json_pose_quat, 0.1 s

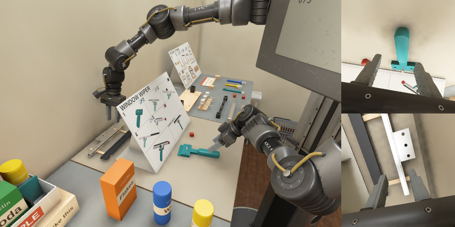R 609 -483 94, 15 13 -98, 70 -71 1, 38. L 229 -199 62, 38 -42 -82, 74 67 0, 60. Base. Camera 630 346 594, -30 -81 -51, -94 34 2
{"right": {"position": [0.609, -0.483, 0.094], "rotation": [0.032, -0.921, -0.377, -0.093], "gripper": 0.038}, "left": {"position": [0.229, -0.199, 0.062], "rotation": [0.271, 0.386, 0.874, -0.119], "gripper": 0.060}, "base": [0.000, 0.000, 0.000]}

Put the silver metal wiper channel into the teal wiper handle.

{"right": {"position": [0.610, -0.485, 0.074], "rotation": [0.036, -0.914, -0.395, -0.090]}, "base": [0.000, 0.000, 0.001]}
